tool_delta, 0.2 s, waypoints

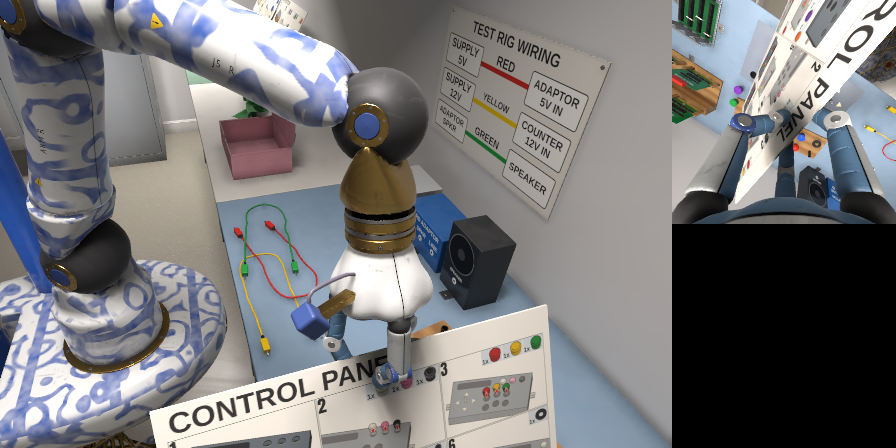R 58 377 255, 8 96 -25, -31 26 91, 10, tips 0 1 142, 15 13 149, -14 13 149. Base. Camera 669, 2 60 80, 100 -4 0

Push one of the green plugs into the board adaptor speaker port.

R500500501500500500530t500483500i514508499m486508499 B500500500
